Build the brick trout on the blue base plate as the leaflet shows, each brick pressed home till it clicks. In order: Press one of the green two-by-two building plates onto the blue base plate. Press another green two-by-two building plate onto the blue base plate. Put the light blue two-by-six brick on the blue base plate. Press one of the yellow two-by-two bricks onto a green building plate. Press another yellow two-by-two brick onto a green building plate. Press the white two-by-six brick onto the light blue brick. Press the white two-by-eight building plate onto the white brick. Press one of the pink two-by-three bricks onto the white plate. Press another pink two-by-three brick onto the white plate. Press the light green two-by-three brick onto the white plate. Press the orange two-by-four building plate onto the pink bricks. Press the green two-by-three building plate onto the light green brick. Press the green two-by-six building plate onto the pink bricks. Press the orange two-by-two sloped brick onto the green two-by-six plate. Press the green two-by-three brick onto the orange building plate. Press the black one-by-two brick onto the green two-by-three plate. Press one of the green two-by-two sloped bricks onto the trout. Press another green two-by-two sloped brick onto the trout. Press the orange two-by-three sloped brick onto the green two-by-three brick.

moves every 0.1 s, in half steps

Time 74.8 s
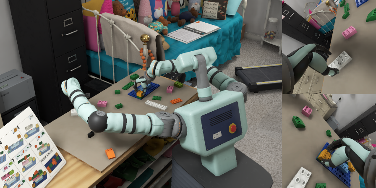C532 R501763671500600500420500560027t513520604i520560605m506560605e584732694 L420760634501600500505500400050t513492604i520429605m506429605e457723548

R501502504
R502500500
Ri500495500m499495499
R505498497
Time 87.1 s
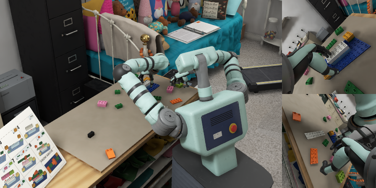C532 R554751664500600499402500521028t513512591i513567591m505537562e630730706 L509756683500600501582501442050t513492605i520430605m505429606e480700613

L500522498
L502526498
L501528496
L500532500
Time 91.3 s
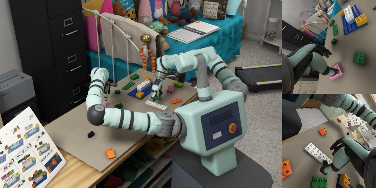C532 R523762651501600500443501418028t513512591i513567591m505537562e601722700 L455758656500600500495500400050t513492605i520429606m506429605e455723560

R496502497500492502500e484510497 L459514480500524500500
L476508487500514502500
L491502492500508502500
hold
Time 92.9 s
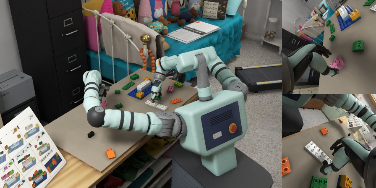C532 R522765651500600501447501415028t513512591i513567591m505537562e599723700 L449760653500600500482500402050t513492605i520429606m506429605e455724558

R503532496
R504532499
R504524501
R502516500
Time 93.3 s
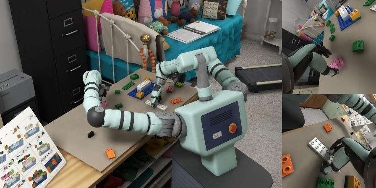C532 R522771651500600501447501415028t513512591i513567591m505537562e599727701 L449760653500600500482500402050t513492605i520429606m506429605e455724559

R502510498
R502506498
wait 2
Rt500503500i500498501
Rt501508500i501492501
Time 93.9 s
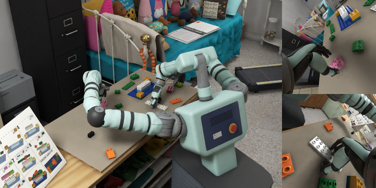C532 R522773651500600500447500416028t513511590i513567591m505537562e599729701 L449760653500600500482500402050t513492605i520429606m506429605e455724559

Rt501512500i501488501
Rt501508500i501493500
Rt500503499i501495498m500500499
Rt501507497i502491496m500500497
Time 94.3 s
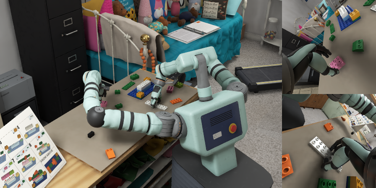C532 R522773651500600500447500415016t514520591i514561592m505537562e599729701 L449760653500600500482500402050t513492605i520429606m506429605e455724559

Rt501512495i502486494
Ri502487495m500500497
Rt501515495i502485495m500500497
hold
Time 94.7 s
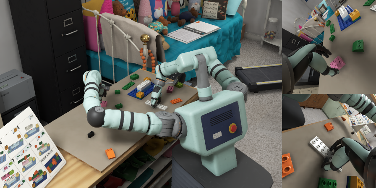C532 R522773651500600501447501415015t514520590i514560591m505537558e599729701 L449760653500600500482500402050t513492605i520429606m506429605e455724559

Ri503484494m500500497
Rt502515494
hold
R504498501m500500498
R504494499
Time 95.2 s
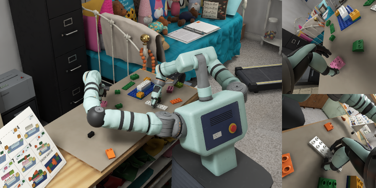C532 R522773651500600501447501416015t514520591i515560591m505537555e599729701 L449760653500600500482500402050t513492605i520429606m506429605e455724559

R504484501
R501468506500508502500m500501498
R497456514500518502500
R493454525500530500500
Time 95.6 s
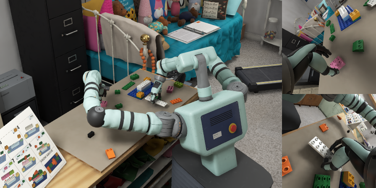C532 R521766653500600500439500421016t514520591i515560591m505538553e601725701 L449760653500600500482500402050t513492605i520429606m506429605e455724558

R487454536500544500500e518456493
R483458546500554500500e522452492
R482464551500558502500e520454490
R481472553500560502500e518460489
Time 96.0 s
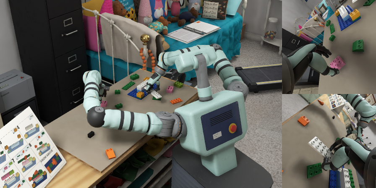C532 R517758664500600500412500453016t514520591i515559591m505538553e606714699 L449760653500600500482500402050t513492605i520429606m506429605e455725559

R482476551502562500500
R482482551502562500500
R482486551502560502500
R481488553502562502500
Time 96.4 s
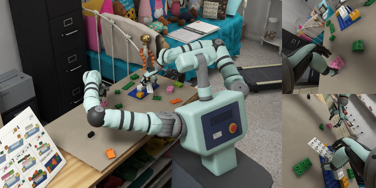C532 R512755676500600500400500498016t514520591i515559591m505538553e607705695 L449760653500600500482500402050t513492605i520429606m506429605e455724558

R481490553500562500500
R482492551502560500500e474466468
R482494549502560500500e468468465
R485496544502554500500
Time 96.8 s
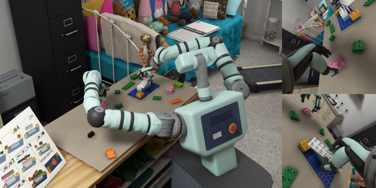C532 R508754686500600499408500538016t515520591i515559591m505538553e603697689 L449760653500600500482500402050t513492605i520429606m506429605e455725559

R489498536502542500500
R493506523502528500500
R498512512502516500500
R501508504
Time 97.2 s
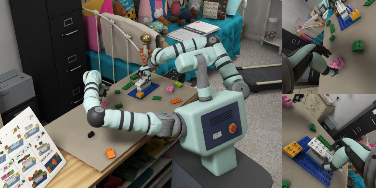C532 R506756692500600500419500559016t515520591i515559591m505538553e599695685 L449760653500600500482500402050t513492605i520429606m506429605e455725559

hold
hold
hold
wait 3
R502500498492500498500
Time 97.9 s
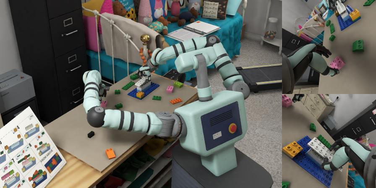C532 R506756692500600500419500559016t515520591i515559591m505538553e598695685 L449760653500600500482500402050t513492605i520429606m506429605e455725559

R504502501484502497500
R504502503482502496500
R504504501482500498500
R504510499488500500500
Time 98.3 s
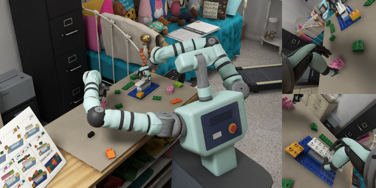C532 R506757692502599487420509559016t515520591i515559591m505538553e598699688 L449760653500600500482500402050t513492605i520429606m506429605e455725559

R506518499
R504514499
R502506500
R500502500
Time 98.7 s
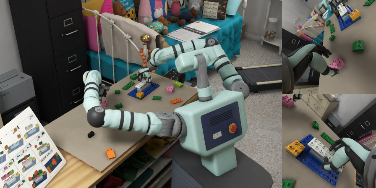C532 R506760692502599486420510559016t515520591i515559591m505538553e598700689 L449760653500600500482500402050t513492605i520429606m506429605e455725558

R500502500t501516492i502486494
R502502500
hold
R502502498
hold
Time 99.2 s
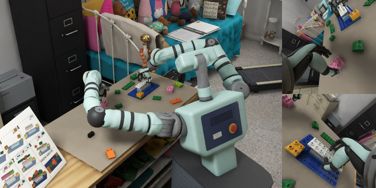C532 R506761692502599486420510559016t515520591i515559591m505538553e598701689 L449760653500600500482500402050t513492605i520429606m506429605e455725559

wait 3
R502500498t500509497i500493498
R502496498t500499500i500499500
Ri500501500
Rt500498500i500502500
R504486499t500497500i500503500
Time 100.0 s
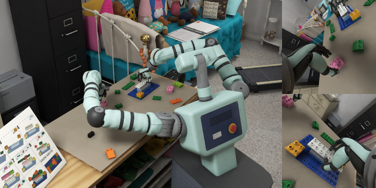C532 R506760692502599486420510559018t514518591i515560591m505538553e598701689 L449760653500600500482500402050t513492605i520429606m506429605e455725559

R505476497t500497500i500503500
R506476491504500501500t498494500i499506500m500499503
R509482485508500502500m500500505
R510492480512500502500t499496500m500500505
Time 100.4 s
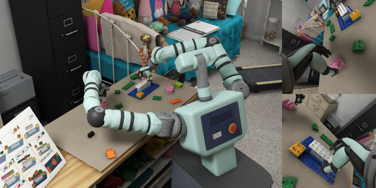C532 R507756690501599490420507559027t513512591i514566591m505537556e599698688 L449760653500600500482500402050t513492605i520429606m506429605e455725558

R511498474514500501500i499502500m500500505e496478481
R512500472514500501500m500500504e496476479
R511500474512498502500m500499504e497482483
R509506484508498502500
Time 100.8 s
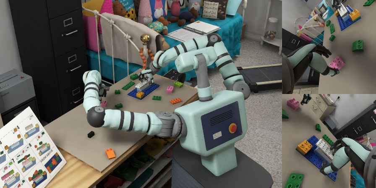C532 R509757685500600499419501559028t513511591i513567591m505537561e599692683 L449760653500600500482500402050t513492605i520429606m506429605e455724558

R505514495
R502522500
R502528500
R502530498
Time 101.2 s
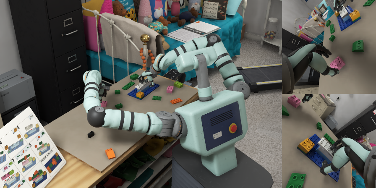C532 R509760685499600501419499559028t513511591i513567589m505536562e598693683 L449760653500600500482500402050t513492605i520429606m506429605e455724559

R502532498
R502530498i500500504 L500500502498500500500
R502524498i499500506
R502504498
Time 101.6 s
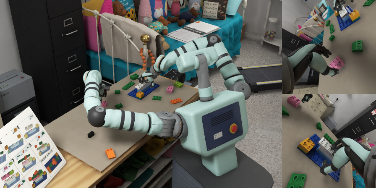C532 R509761685497600501419497559028t513511591i513567588m505536562e598693683 L449760653500600500482500402050t513492605i520429606m506429605e454725559

R504482501i499500507
R507476504i499501506
R512476511
R526482524i500501501
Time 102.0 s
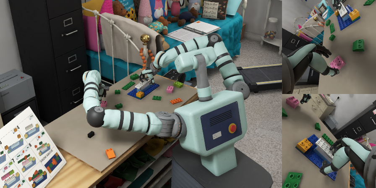C532 R509758686500600500419500559028t513511591i512568595m505536562e600692684 L448761653500600500482500402050t513492605i520429606m506429605e454725559

R532494535i501499498
R522506525i501499497
R509514508
R502522500i500500498
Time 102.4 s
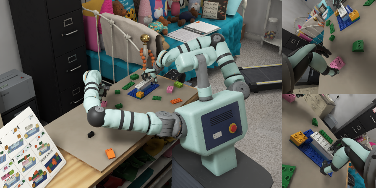C532 R513759691500600500419500559028t513511591i513567592m505536562e604694687 L449760653500600500482500402050t513492605i520429606m506429605e454725559

R502528498
R504530499
R502534498
Ri500500504
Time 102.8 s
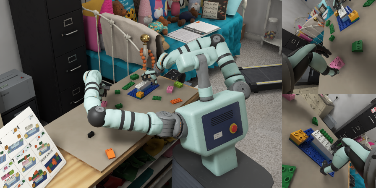C532 R514761691498600501420497559028t513511591i514567587m505536562e604695687 L449760653500600500482500402050t513492605i520429606m506429605e454724559

R502526498i499501505
Ri499501506
R502526498497500493500i499501507
hold
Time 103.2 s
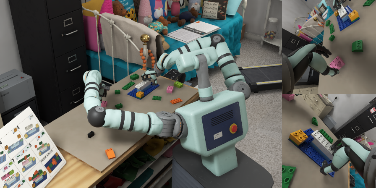C532 R513761691497600502420496560028t513511591i514566588m505536562e604695687 L449760653500600500482500402050t513492605i520429606m506429605e454725559

Ri499502508
R503522496t500499500i499504508
R503502496i499505508
R503480496i499506508e498492491
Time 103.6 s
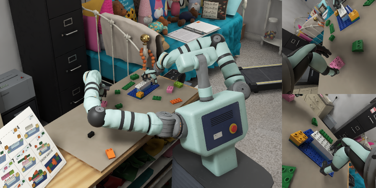C532 R513760691498600501420498560028t513510591i513566593m505536562e604695687 L449760653500600500482500402050t513492605i520429606m506429605e454725559

R502476498i499506505
R502474498i499505502
R505472497i500502499
R505474497i501498496
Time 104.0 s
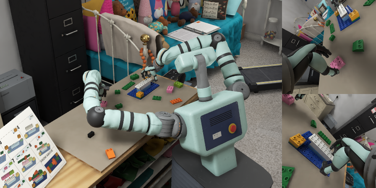C532 R513755691500600500419500559032t513510591i512572596m505536562e605692685 L449760653500600500482500402050t513492605i520429606m506429605e454725559

R504482499i501496495
hold
hold
R502500498
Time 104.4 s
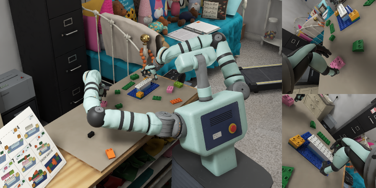C532 R513753691500600500419500559030t513510591i513569592m505536562e605692685 L449760653500600500482500402050t513492605i520429606m506429605e454725559

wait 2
Rt500500501i500501502m500500501
Rt501497506i500505508m500501510
Rt501490511i502513512m499512529
Rt499483511i504517510m499531539
